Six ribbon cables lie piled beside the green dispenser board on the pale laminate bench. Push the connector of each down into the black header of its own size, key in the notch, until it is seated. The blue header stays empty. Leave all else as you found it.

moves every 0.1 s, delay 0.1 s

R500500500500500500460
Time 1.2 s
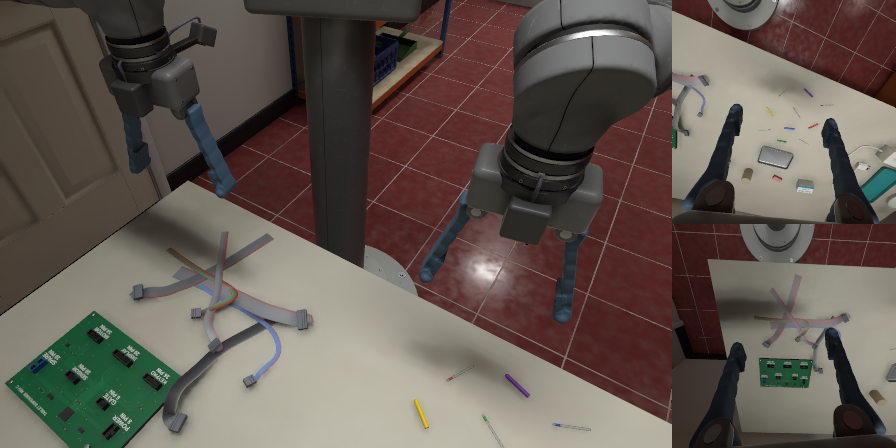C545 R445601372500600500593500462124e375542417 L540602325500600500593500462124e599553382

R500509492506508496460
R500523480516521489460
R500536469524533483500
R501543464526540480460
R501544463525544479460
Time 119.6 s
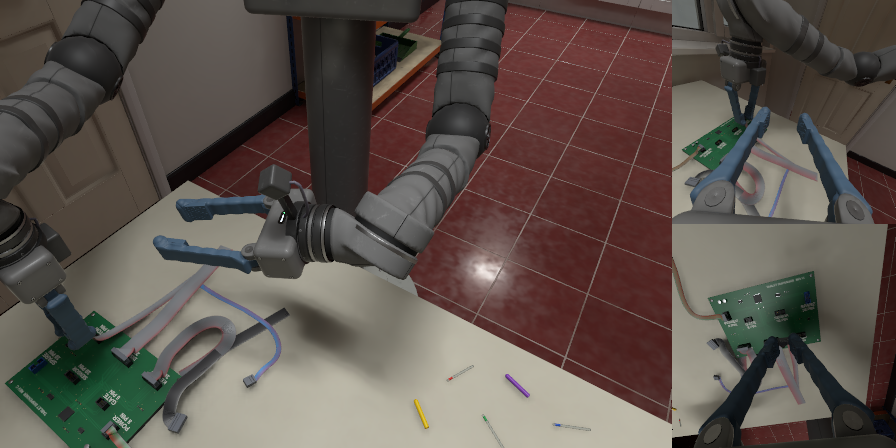C545 R413632329500600501419500558015e405580411 L448599347404517522521494598044e547607406

R490527485
R495519492
R498513497
R500509499
hold
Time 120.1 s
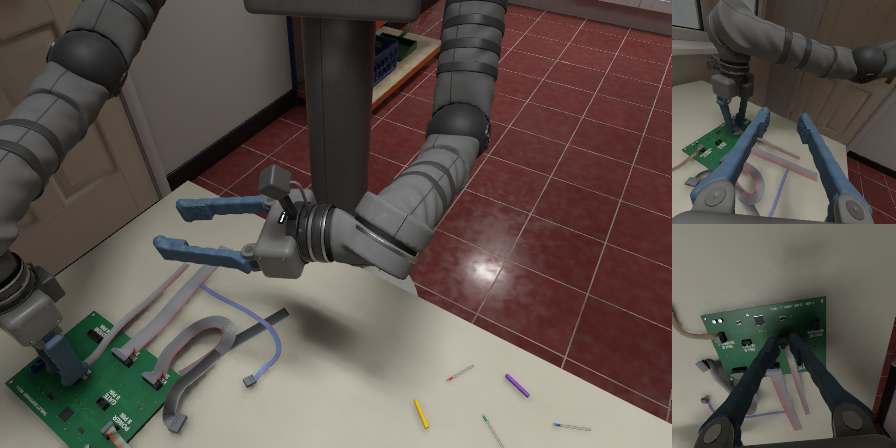C545 R409642323498600500416499555015e409577407 L448599347404517522521494598044e547607406

hold
hold
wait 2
R500501502499495502500
R500501502499491503500
R501501502499495503500
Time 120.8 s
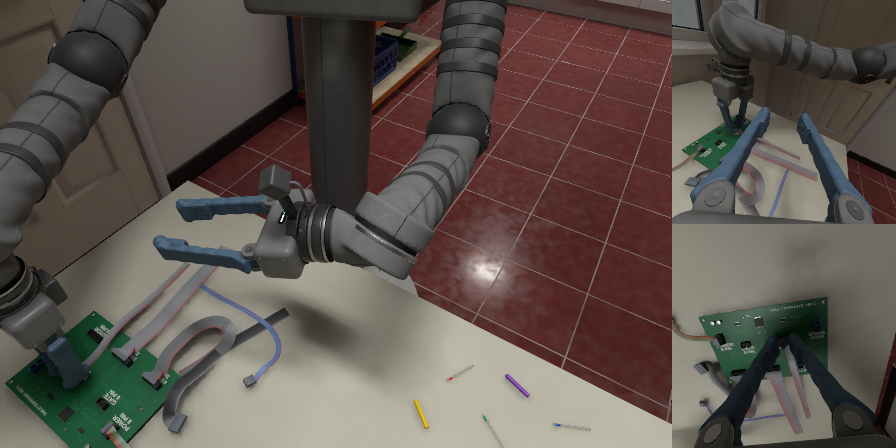C545 R409643323498600499416499554015e409578408 L448599347404517522521494598044e547607406

R501501501499503502500
R501501501499509500500
R501501501498511500500
R500501501499505500500
R500501501500498500500
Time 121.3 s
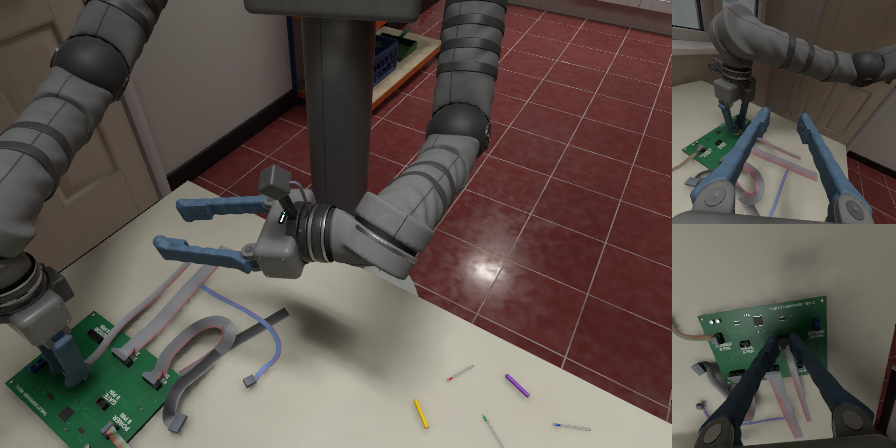C545 R409643324495600497417498556015e408580409 L448599347404517522521494598044e547607406

R500501501500493500500
R500502501501492500500
R500502501502498499500
R500503501503505498500
R500504501504506498500
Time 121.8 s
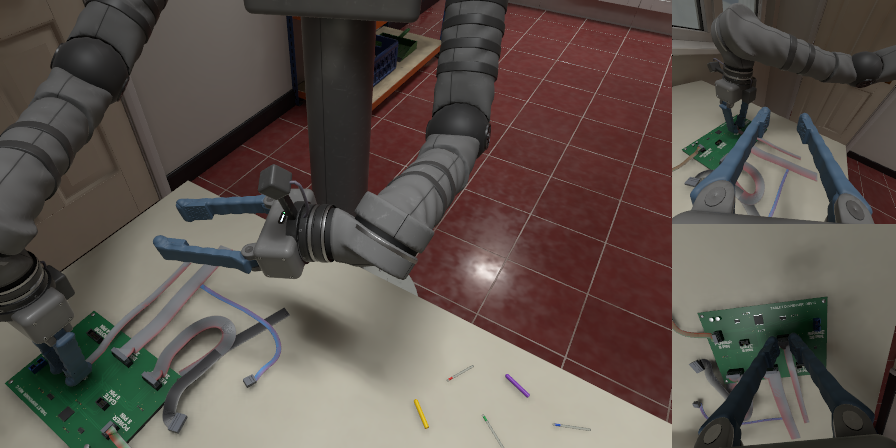C545 R409643324495600497415498552015e408580410 L448599347404517522521494598044e547607406

R500505501503502498500
R500506501503498498500
R500506501503497498500
hold
hold
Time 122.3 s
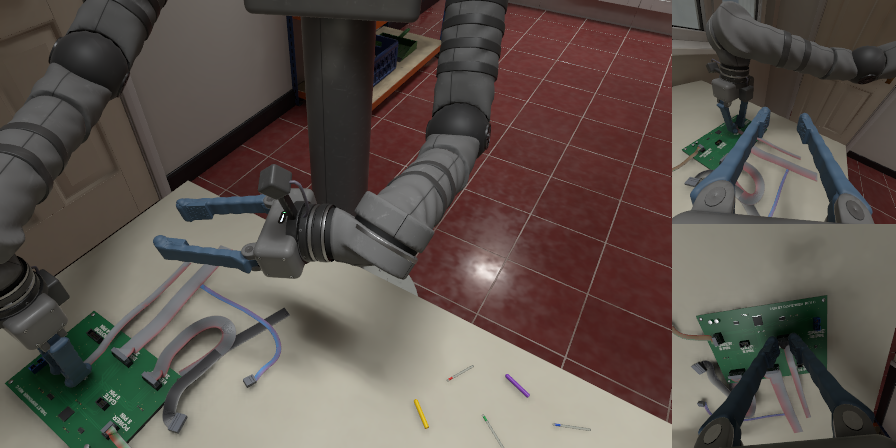C545 R409644324498600501416498554015e410577407 L448599347404517522521494598044e547607406

R500505502
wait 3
R500507502
R500508502
R500510502
R500511502
R500512503
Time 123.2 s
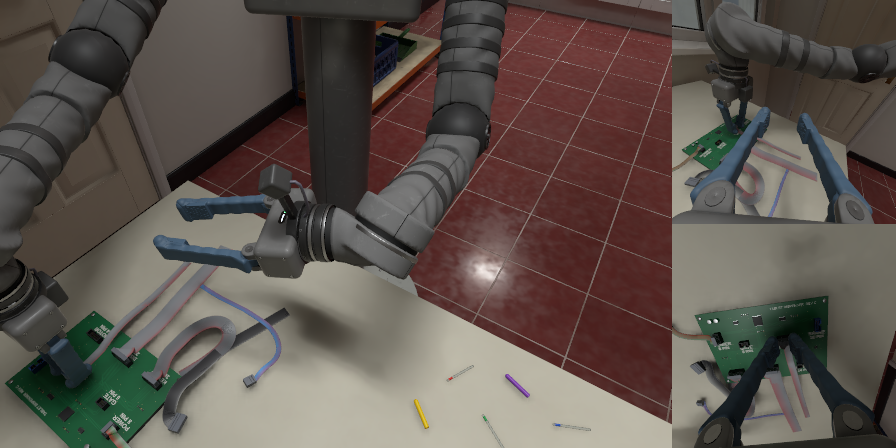C545 R409644324499600502416498554015e410576406 L448599347404517522521494598044e547607406

R500511503
hold
hold
R500506502
R500501501500500500510
R500500500500500500508
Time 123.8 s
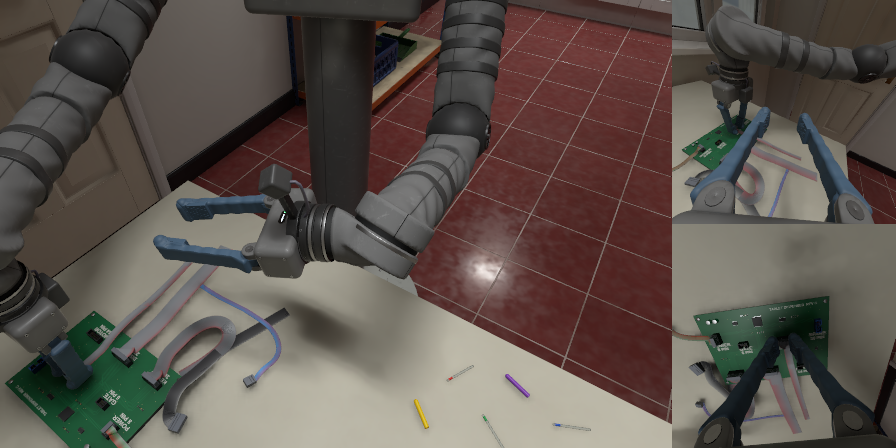C545 R409645324499600501416498554015e410577406 L448599347404517522521494598044e547607406

hold
hold
R500500500
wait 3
R501482500 L525500495
R504465500500501502500 L551500489501500500500e532500497
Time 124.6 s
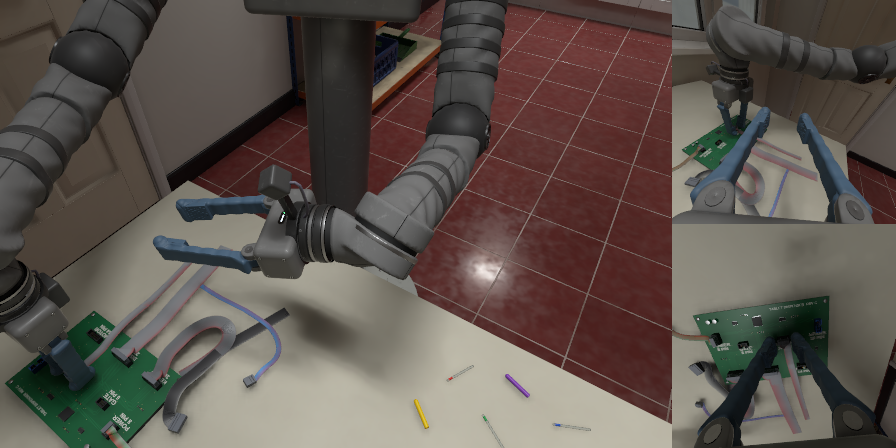C545 R409645324499600501416498554024e410577407 L448599347404517522521494598044e547607406

R516450499499503508500 L573501485502501500500e545498494
R530449498497506515500 L578501485503502500500e548494493
R546457498494509522500 L578500486503502500500e549491492
R559467497491510526500 L579500485502502500500e548488492
R570481497487511526500 L579499485e547486493
